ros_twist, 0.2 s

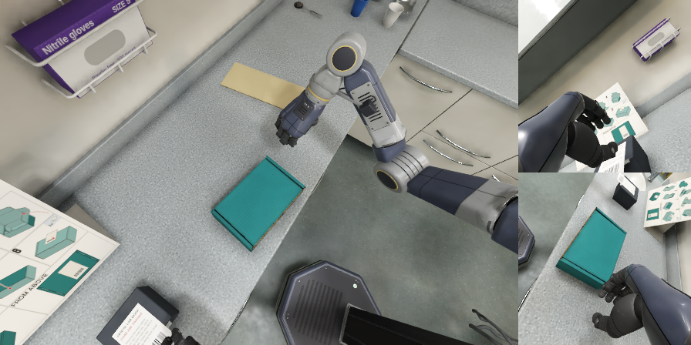R 495 -380 166, -4 -25 -97, 43 87 -24, 25, tips 15 27 124, 21 67 126, 4 67 125, -12 68 122, -27 70 109. L 552 142 154, 77 -17 -61, -60 13 -79, 30, tips 15 -24 124, 21 -69 126, 4 -69 125, -13 -70 121, -27 -72 109. Base. Camera 493 -9 694, 10 -39 -91, -92 -38 6

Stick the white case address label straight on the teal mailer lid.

right_twist: {linear: {x: 0.002, y: 0.000, z: -0.002}, angular: {x: 0.00, y: 0.00, z: 0.00}}
right_gripper: {position: 0.025}
right_thumb: {thumb_x: 0.000, thumb_y: 0.000, thumb_z: 0.000}
right_index: {index_x: 0.000, index_y: 0.000, index_z: 0.000}
right_middle: {middle_x: 0.000, middle_y: 0.000, middle_z: 0.000}
right_ring: {ring_x: 0.000, ring_y: 0.000, ring_z: 0.000}
right_little: {little_x: 0.000, little_y: 0.000, little_z: 0.000}
left_twist: {linear: {x: 0.000, y: 0.000, z: -0.002}, angular: {x: 0.00, y: 0.00, z: 0.00}}
left_gripper: {position: 0.030}
left_thumb: {thumb_x: 0.000, thumb_y: 0.000, thumb_z: 0.000}
left_index: {index_x: 0.000, index_y: 0.000, index_z: 0.000}
left_middle: {middle_x: 0.000, middle_y: 0.000, middle_z: 0.000}
left_ring: {ring_x: 0.000, ring_y: 0.000, ring_z: 0.000}
left_little: {little_x: 0.000, little_y: 0.000, little_z: 0.000}
cmd_vel: {linear: {x: -0.036, y: 0.049}, angular: {z: 0.10}}
